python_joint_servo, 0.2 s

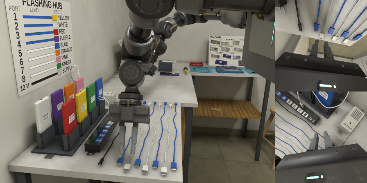R joints 98 57 -117 116 -36 -17 -89, 559 -289 118, 48 31 -82, 72 -68 16, 19. L joints 100 1 -131 92 -73 7 -95, 513 185 56, 1 41 -91, -100 4 0, 19. Torso joints 691. Base. Camera 416 777 394, 11 -95 -28, -99 -11 0
right.servo_j([1.716, 0.991, -2.047, 2.019, -0.633, -0.303, -1.553])
right.gripper.move(0.019)
left.servo_j([1.745, 0.014, -2.291, 1.602, -1.278, 0.131, -1.663])
left.gripper.move(0.019)
torso.move(0.691)
base.move(0.000, 0.000, 0.000)

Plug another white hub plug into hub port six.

right.servo_j([1.762, 0.918, -2.081, 1.993, -0.785, -0.253, -1.564])
left.servo_j([1.745, 0.011, -2.292, 1.607, -1.280, 0.123, -1.657])
